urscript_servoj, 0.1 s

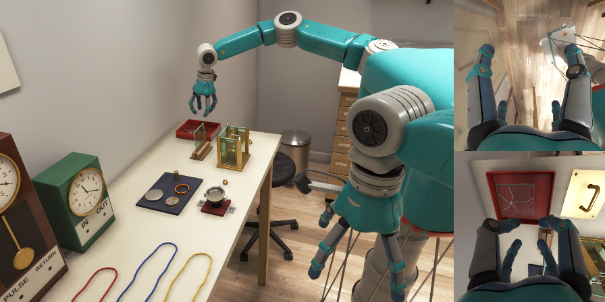R joints 92 64 -107 62 -69 65 76, 590 -465 121, 15 -5 -99, -42 90 -11, 44, tips 0 -29 123, 29 0 123, 0 28 123, -28 0 123. L joints 81 98 -61 135 -67 91 -9, 299 340 234, 0 0 -100, 40 -91 0, 126, tips 0 73 123, 73 0 123, 0 -73 123, -73 0 123. Torso joints 506. Base. Camera 473 663 604, 2 -86 -51, -100 -1 -3
servoj([1.6108, 1.1178, -1.8672, 1.0822, -1.1993, 1.1354, 1.3281]) # right
rq_move(167) # right
set_thumb([0.000, -0.029, 0.123]) # right
set_index([0.029, 0.000, 0.123]) # right
set_middle([0.000, 0.028, 0.123]) # right
set_ring([-0.028, 0.000, 0.123]) # right
servoj([1.4216, 1.7102, -1.0596, 2.3510, -1.1638, 1.5894, -0.1614]) # left
rq_move(0) # left
set_thumb([0.000, 0.073, 0.123]) # left
set_index([0.073, 0.000, 0.123]) # left
set_middle([0.000, -0.073, 0.123]) # left
set_ring([-0.073, 0.000, 0.123]) # left
set_torso([0.506])
set_base([0.000, 0.000, 0.0000])

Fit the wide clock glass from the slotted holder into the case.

servoj([1.6633, 1.0233, -1.8439, 1.0505, -1.1512, 1.2680, 1.3908]) # right
rq_move(165) # right
set_thumb([0.000, -0.029, 0.122]) # right
set_middle([0.000, 0.029, 0.124]) # right
set_ring([-0.029, 0.000, 0.123]) # right
servoj([1.4217, 1.7093, -1.0597, 2.3503, -1.1640, 1.5895, -0.1612]) # left
set_base([0.000, 0.000, 0.0004])
